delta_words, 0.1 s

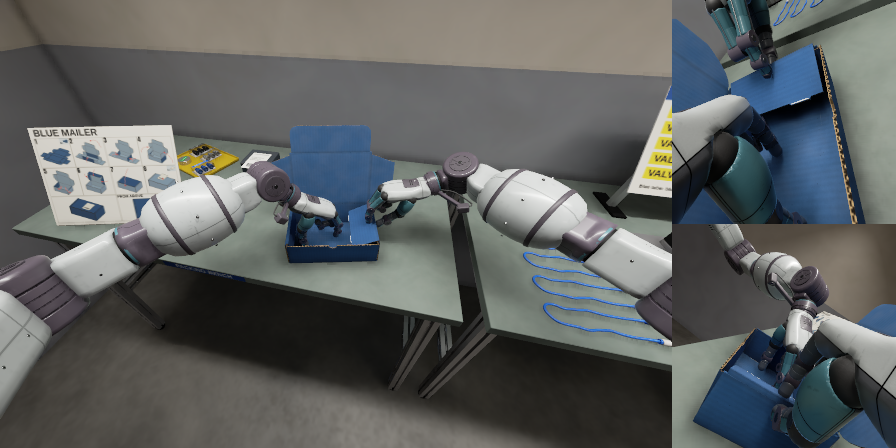R 113 499 529, -48 88 -1, -88 -48 -2, 0, tips 23 44 150, 24 75 152, 9 54 86. L -44 562 523, 0 100 1, -92 1 -39, 53, tips 21 -7 153, 21 -106 154, 8 -54 92. Base. Camera 584, 0 70 72, 100 0 0

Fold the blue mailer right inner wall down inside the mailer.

R left 3 down 15 away 2 tipright 7 open 10t499492502i499505501m500500498 L left 2 down 18 tipnear 1 tipleft 1 close 1t501498500i501498500m500500499 B500500500
